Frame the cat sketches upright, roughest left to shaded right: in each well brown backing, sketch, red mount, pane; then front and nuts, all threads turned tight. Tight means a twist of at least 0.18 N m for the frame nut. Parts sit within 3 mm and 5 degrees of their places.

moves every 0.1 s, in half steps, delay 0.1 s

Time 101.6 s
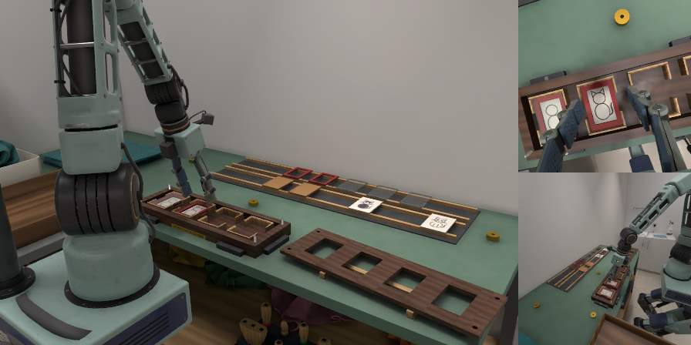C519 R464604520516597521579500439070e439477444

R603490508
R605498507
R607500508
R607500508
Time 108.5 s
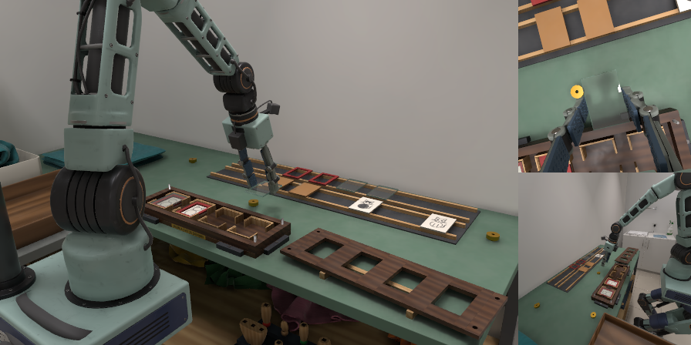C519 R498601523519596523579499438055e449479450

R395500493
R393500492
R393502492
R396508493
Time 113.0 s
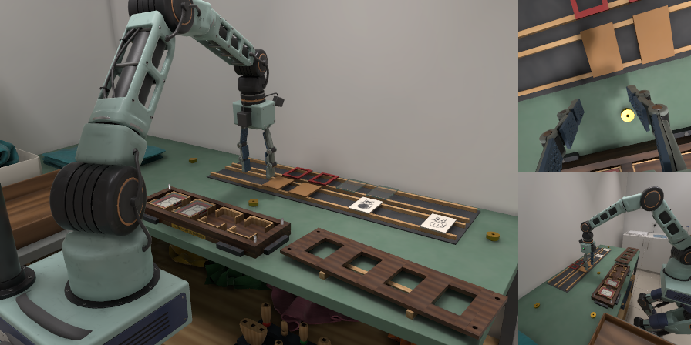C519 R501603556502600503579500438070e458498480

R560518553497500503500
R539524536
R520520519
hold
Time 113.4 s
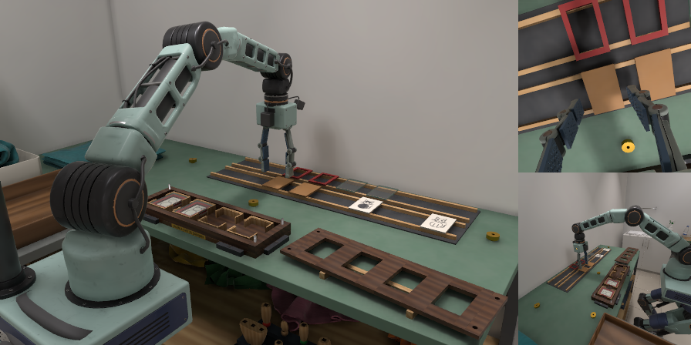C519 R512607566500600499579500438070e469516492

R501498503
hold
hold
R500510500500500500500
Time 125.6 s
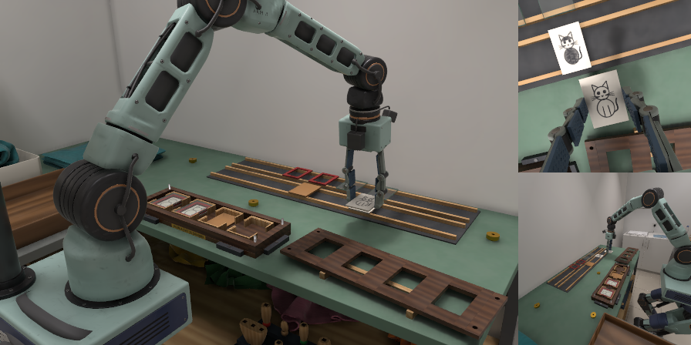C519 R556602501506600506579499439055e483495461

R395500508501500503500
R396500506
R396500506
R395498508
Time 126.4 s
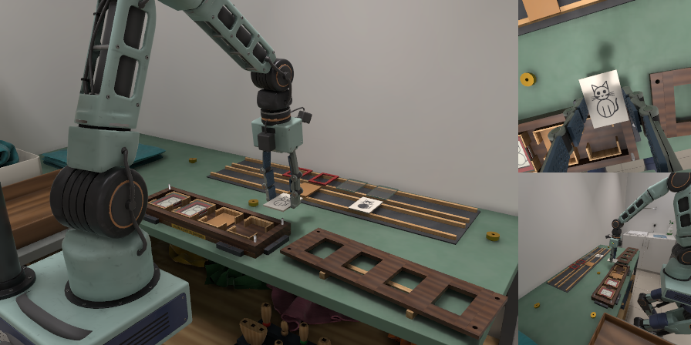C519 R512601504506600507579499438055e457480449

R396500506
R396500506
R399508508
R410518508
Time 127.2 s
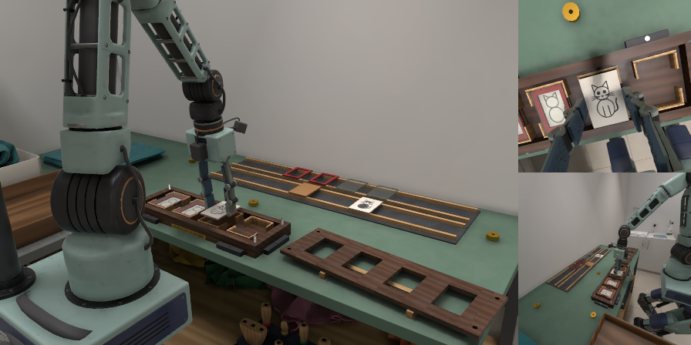C519 R476607507506600507579500439055e446477443

R500500500
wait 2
R500506500498500499500
R500510500497500501500
R501510503497500501500
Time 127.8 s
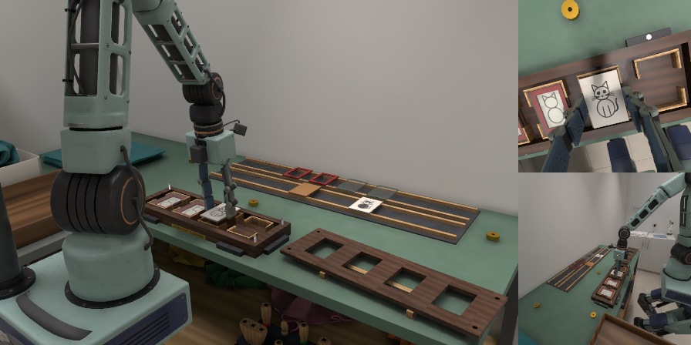C519 R476609507506600506579499439055e446477444

R502510501
R500510500
R500510500
R500510500
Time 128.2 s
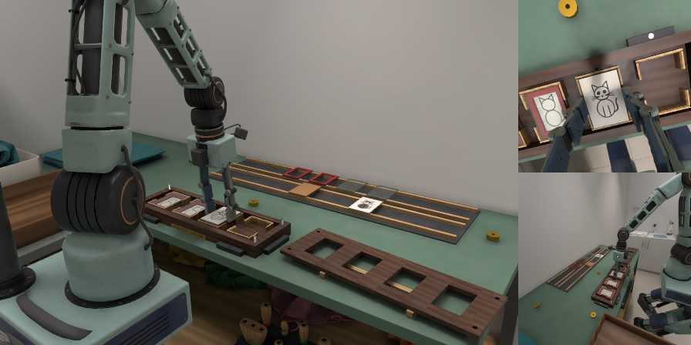C519 R476611507505600505579499438055e447478447

R500510500
R500510500
R500510500
hold
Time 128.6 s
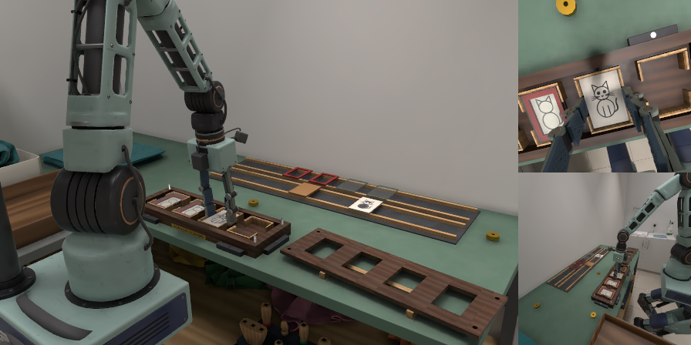C519 R476613507505600505579499438055e447479449

R500502500
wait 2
R500500500500500500510
R500500500500500500507
hold
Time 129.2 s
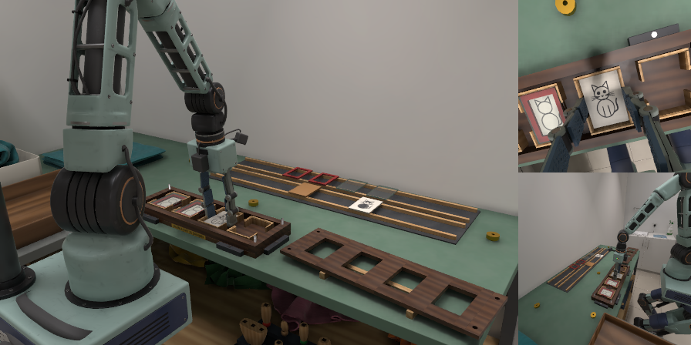C519 R476613507505600505579499439057e447479449

hold
R500488500
R500468500
R511454515500500500508
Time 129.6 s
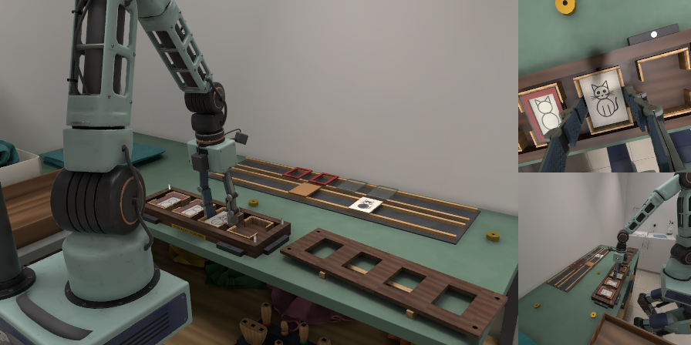C519 R476613507505600505579499439062e447479448

R527450544501500498500
R543462568501500498500
R553480581503500499500
R558494589503500497500
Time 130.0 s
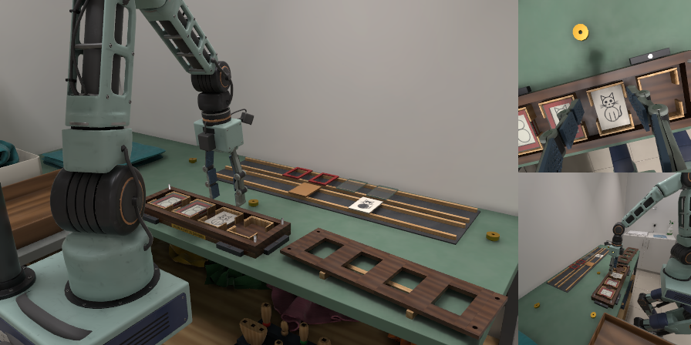C519 R481603515506600506579499438070e448479449

R558500589503500497500e518532570
R559500592506500496500
R557500591506500496500
R558500589506500496500
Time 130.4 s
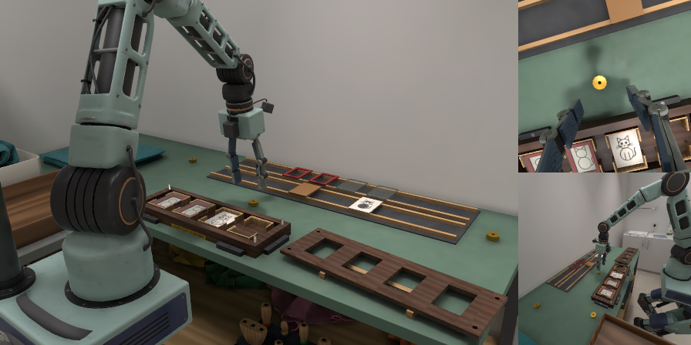C519 R494602535507599508579499438070e453486464

R560500590508500497500
R558500589508500497500
R558500589506500496500
R558502589506500496500
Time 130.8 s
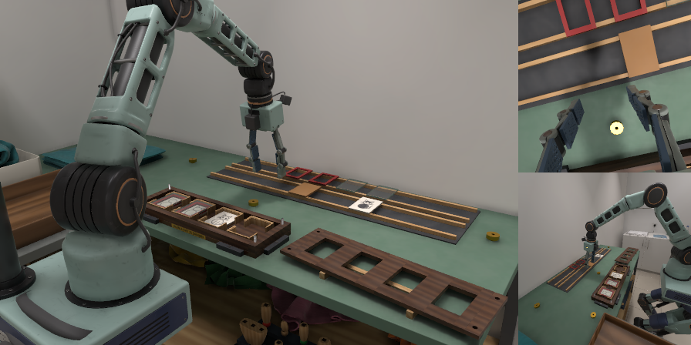C519 R507602555509599512579500438070e460497478

R560502590506500496500
R559506588506500496500
R557512587506500496500
R545520569
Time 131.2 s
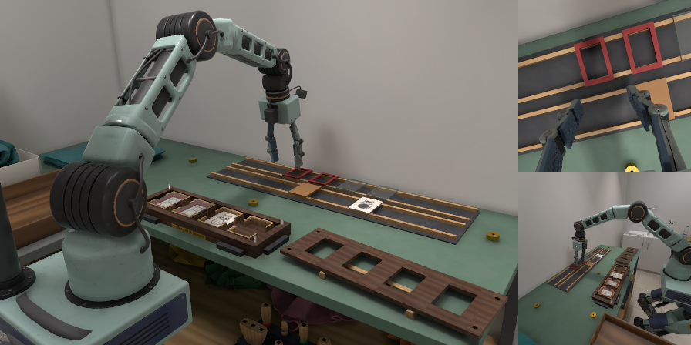C519 R520603574512598514579500439070e469514490

R530524547
R515518526
R506508511
R501500503503500499500
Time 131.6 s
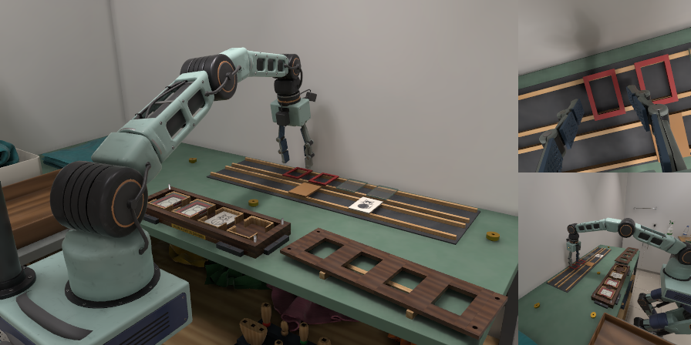C519 R527607585512598515579500439070e476533498

hold
hold
R499516502
R499530502498500499500
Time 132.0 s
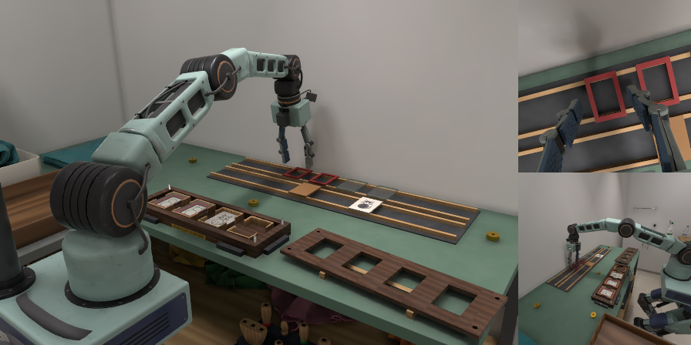C519 R527607585513598516579500439070e475532498

R500532500
R500522500
R500514500
R500510500
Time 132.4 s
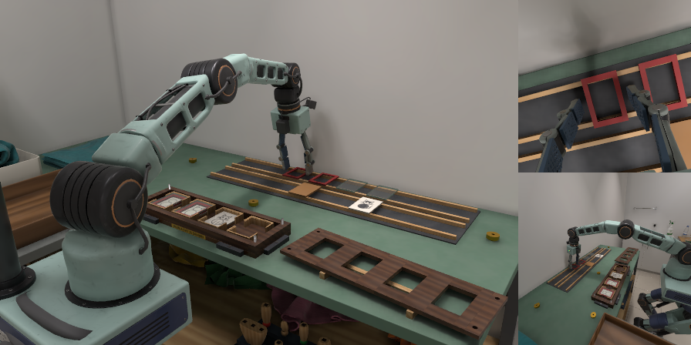C519 R527613586513598516579499439070e475535499

R500504500
hold
R500500500500500500480
hold
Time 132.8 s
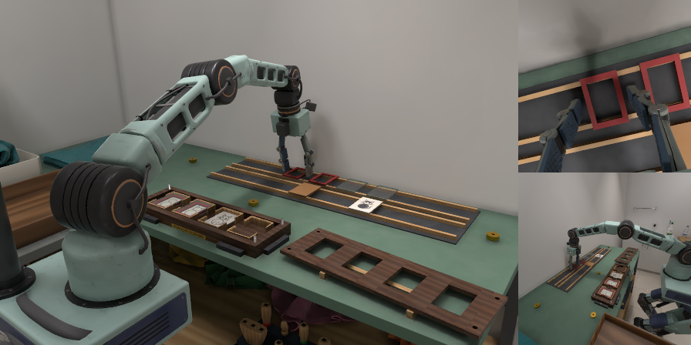C519 R527615586513598515579499439070e475535499

hold
hold
hold
hold
R500496500500500500492
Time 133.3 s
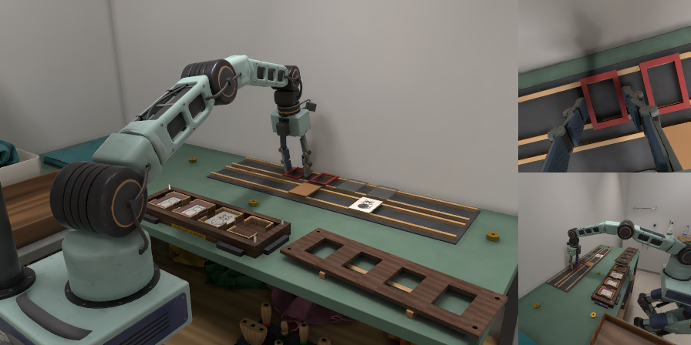C519 R527615586513598515579499439055e475535499

R498478499
R495458491
R480450470
R464452446
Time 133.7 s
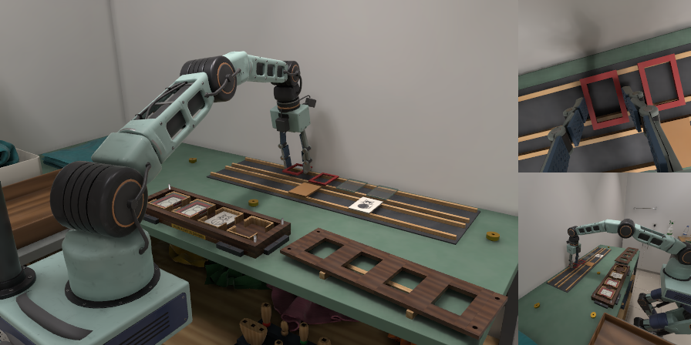C519 R527610585513598516579499439055e475532498

R450462427
R445476414
R441490408
R442498406
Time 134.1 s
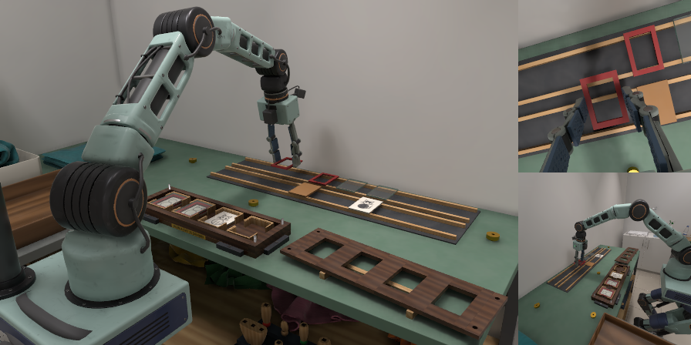C519 R517602570514598517579500439055e465507486

R441502408
R439502407
R439500407497500501500
R441502408
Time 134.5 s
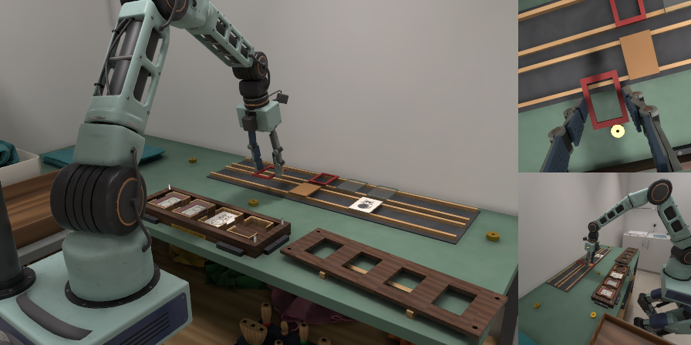C519 R506601553513598517579500439055e456491471

R441502408
R441502408
R441500408
R443500409
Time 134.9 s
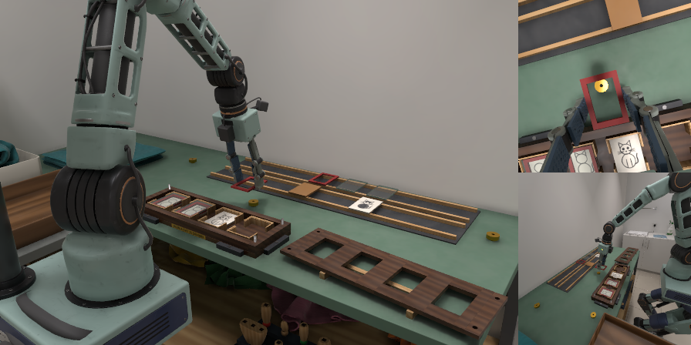C519 R491601530513598517579500439055e449481455

R444506411499500502500
R448514417
R462526441
R480534470
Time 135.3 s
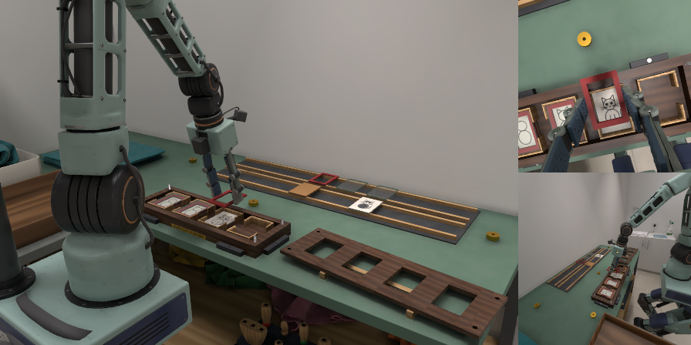C519 R478603510513598517579500439055e444476438

R493526491
R498510499
hold
hold
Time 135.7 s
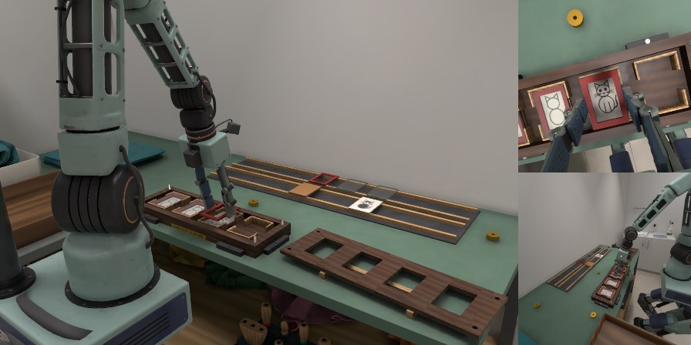C519 R475608506513598516579500439055e444476438

hold
R500504500
R500508500498500499500
R500510500
R502508501
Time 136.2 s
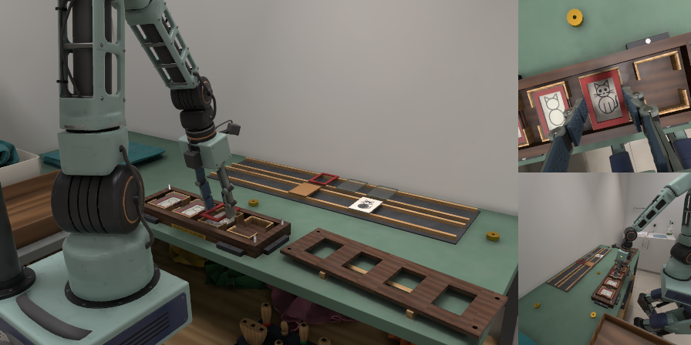C519 R476608506513598516579500439055e444476439

R500508500
R500510500
R500510500
R500508500
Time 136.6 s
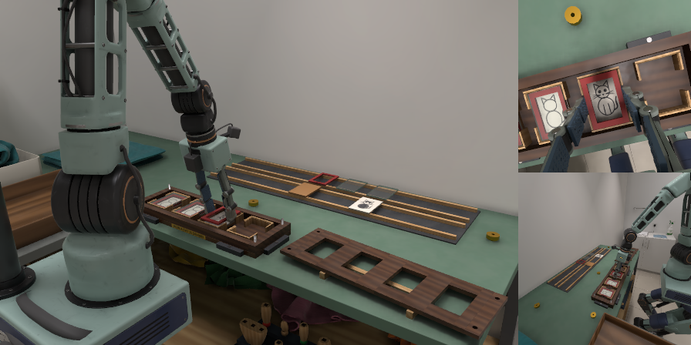C519 R476610506513598516579499439055e444476441

R500508500
R500508500
R500506500
hold
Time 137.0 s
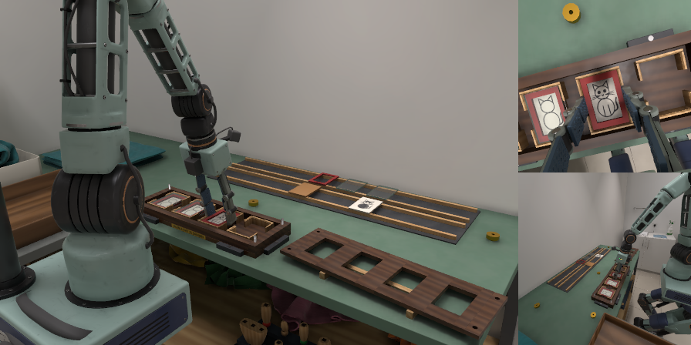C519 R476612506513598516579499439055e445477443

hold
R500502500500500500510
R500502500500500500507
hold
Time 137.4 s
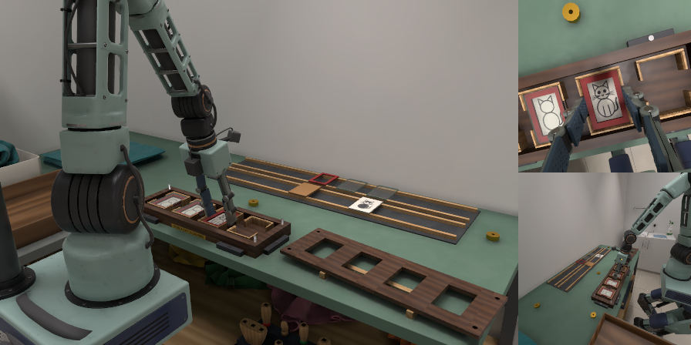C519 R476613506513598516579499439059e445477443

hold
R500492500
R502474501
R513458505500500500508
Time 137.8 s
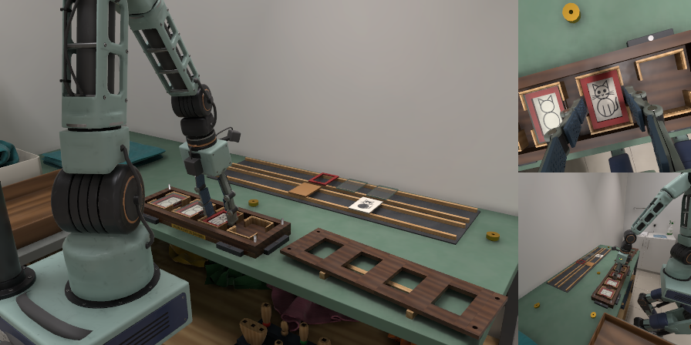C519 R476611506513598516579499439062e444477443

R540454514
R568460524
R585478529
R595492533
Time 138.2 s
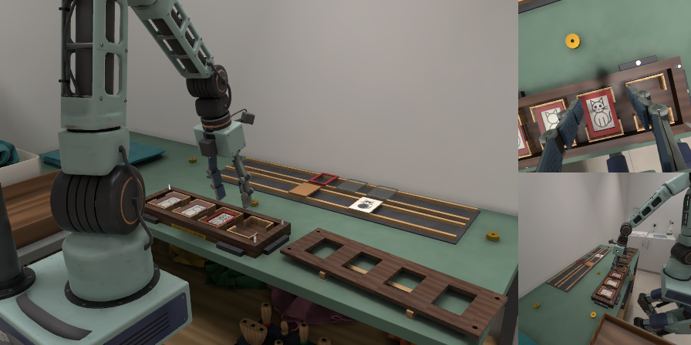C519 R486602510513598516579500439070e445476440

R596500536
R597500537e533522555
R596500536
R595500533
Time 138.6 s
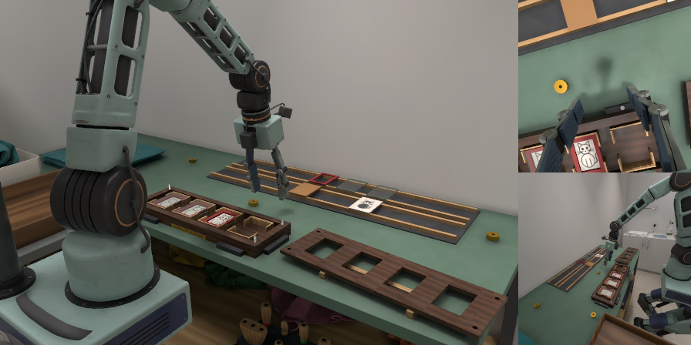C519 R507602518512598515579500439070e453480451

R596500534
R596500536
R594500535
R596500534
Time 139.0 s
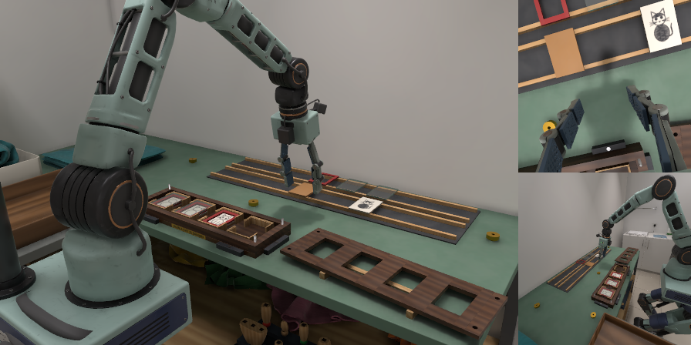C519 R528602526512598515579500439070e464487462

R594500535503500499500
R594500535
R594500535
R596500536
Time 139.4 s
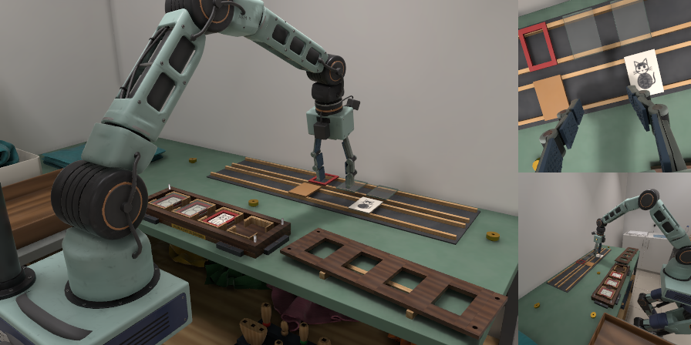C519 R549602533512598516579500439070e477498470

R595502533
R595506533
R590512533
R576518530
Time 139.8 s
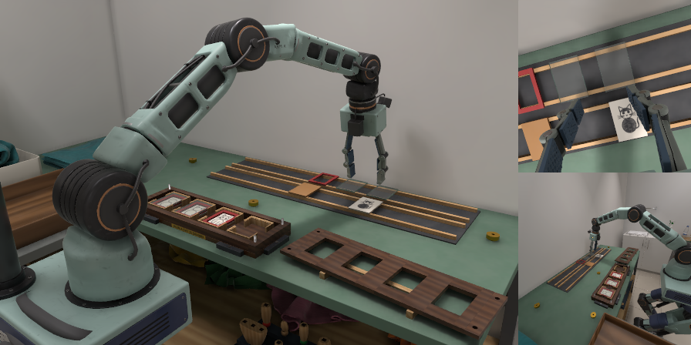C519 R570603540512598515579500439070e491515476

R552524520
R530522512503500497500
hold
R503500503
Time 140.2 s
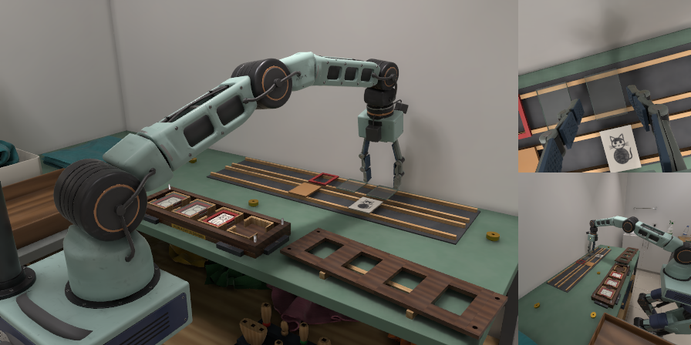C519 R579608544512598516579500439070e502533479

hold
hold
hold
R503514499
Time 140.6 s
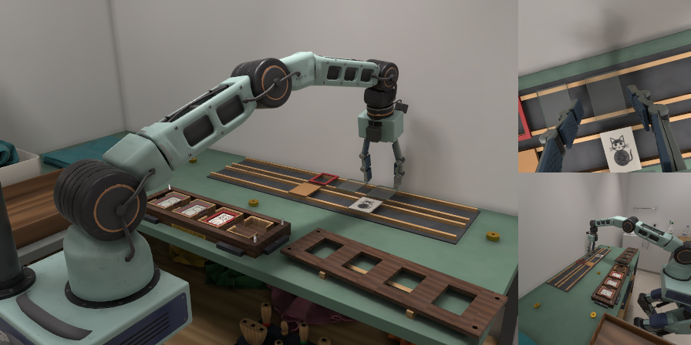C519 R580608544513598517579500439070e502533479

R503528499497500501500
R503532499
R502524501
R500514500
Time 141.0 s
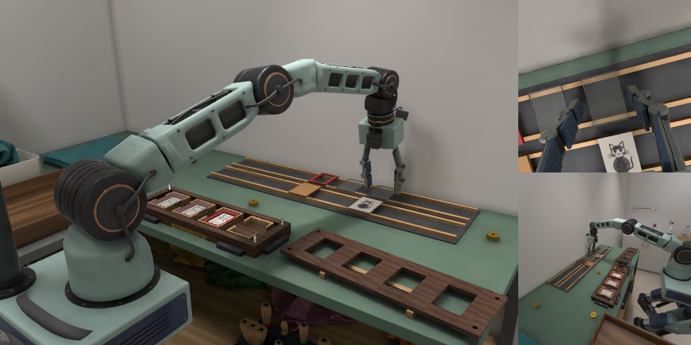C519 R580613544512598515579500439070e503536479

R500508500
hold
hold
R500500500500500500480
hold
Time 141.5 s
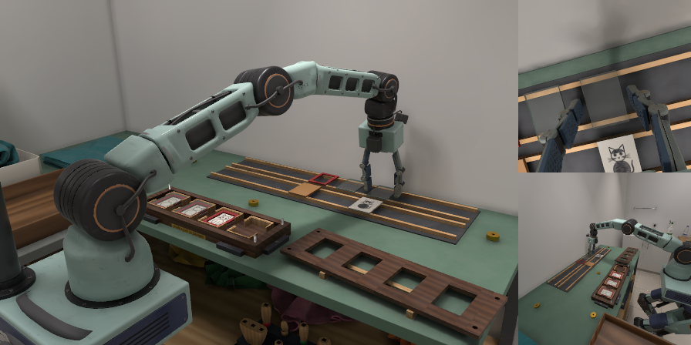C519 R580615544512598515579500439070e503537480

hold
hold
hold
hold
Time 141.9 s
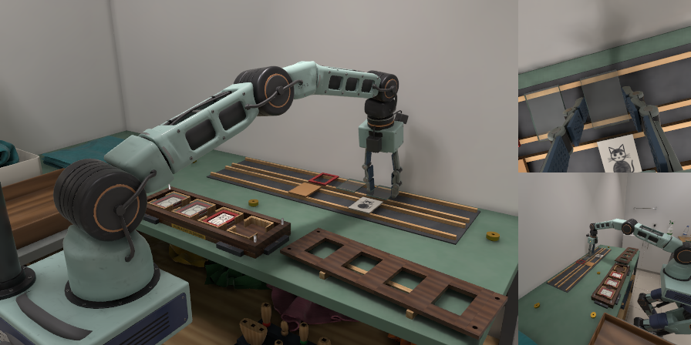C519 R580615544512598515579500439055e503537480

R500496500500500500492
R498480499
R491460496
R466450488
R438450478
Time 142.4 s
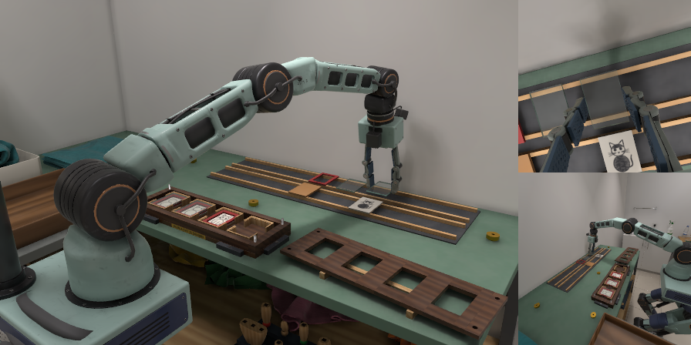C519 R580612544512598515579500439055e502534479

R417460472
R408476466
R403492463e425412477
R401498463e428426476
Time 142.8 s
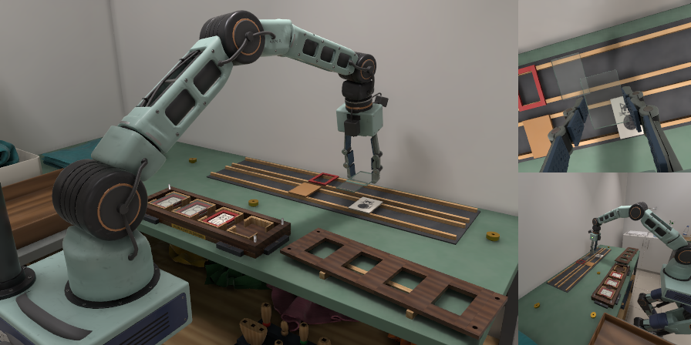C519 R563602538513598516579500439055e487509474

R403500463
R403502463
R404502464
R404500464
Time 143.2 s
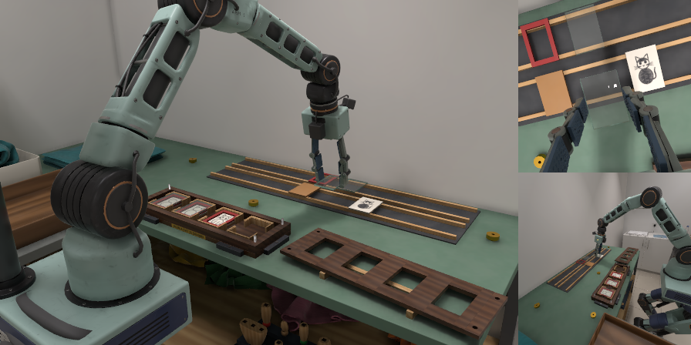C519 R542601530513598516579500439055e472494468

R403500463499500502500
R403500463
R402500465
R404500466
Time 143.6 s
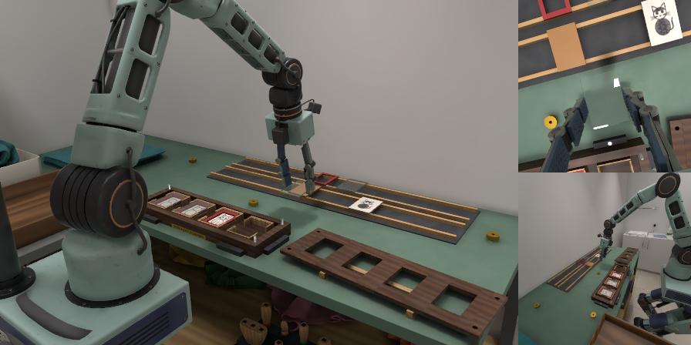C519 R520601522513598517579500439055e460484458

R404500466
R404500464500500500500
R404500464
R404502464499500502500
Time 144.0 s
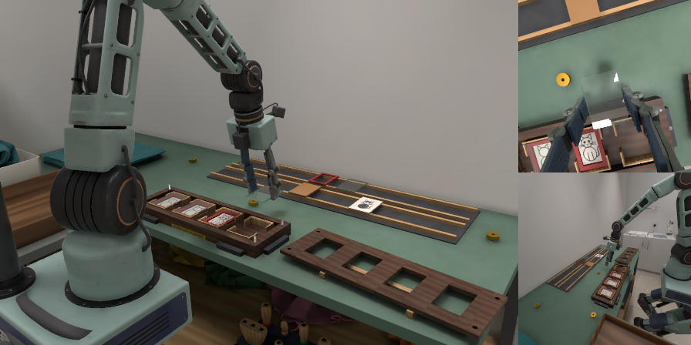C519 R501601516513598516579500439055e449478447

R407508468
R417516472
R447528482
R476532490
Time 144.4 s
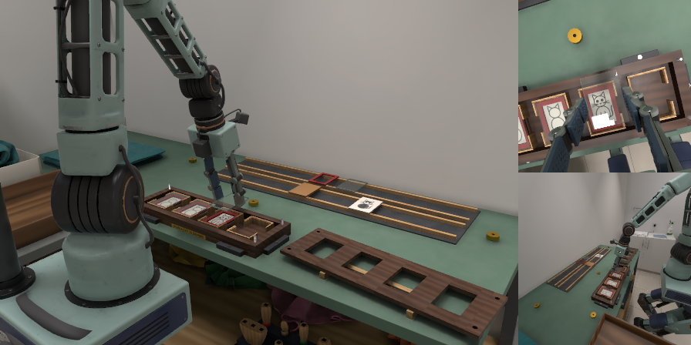C519 R479603508514598517579499439055e444475436

R493522497
hold
hold
hold
